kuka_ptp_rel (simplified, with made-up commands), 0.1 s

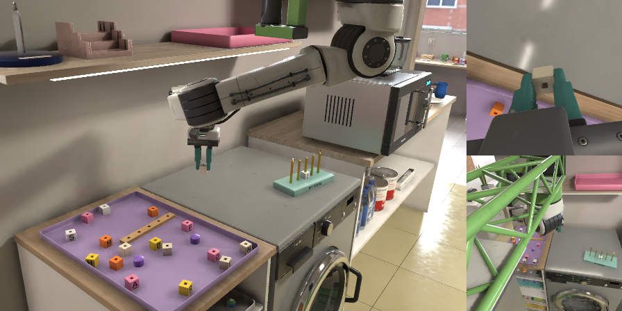R joints -56 72 99 93 -71 -82 13, 790 45 127, 0 0 -100, -79 -61 0, 23. Torso joints 579. Base. Camera -88 896 624, 62 -70 -35, -74 -67 3

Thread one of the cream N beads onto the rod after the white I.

PTP_REL {A1 1.84, A2 -0.17, A3 -0.14, A4 2.20, A5 0.18, A6 -1.08, A7 -1.33}
GRIP(14.4)
